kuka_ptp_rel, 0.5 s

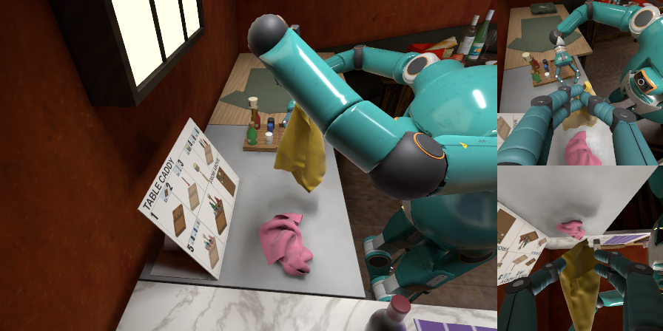R joints 53 79 -46 108 142 -53 -166, 426 -156 181, -1 89 -46, -100 -1 0, 40, tips 0 -29 145, 12 28 147, -12 28 146. L joints 108 58 -58 80 -37 84 -144, 448 29 435, -28 -72 -64, -93 37 0, 0, tips 0 8 145, 12 -3 147, -12 -3 146. Torso joints 463. Base. Camera 484 718 711, 11 -78 -61, -99 -11 -4

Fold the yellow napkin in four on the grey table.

R: PTP_REL {A1 -0.04, A2 0.03, A3 0.02, A4 0.00, A5 0.04, A6 -0.01, A7 -0.05}
R: GRIP(39.8)
L: PTP_REL {A1 4.35, A2 -1.62, A3 -2.45, A4 -0.74, A5 -4.10, A6 3.19, A7 2.61}
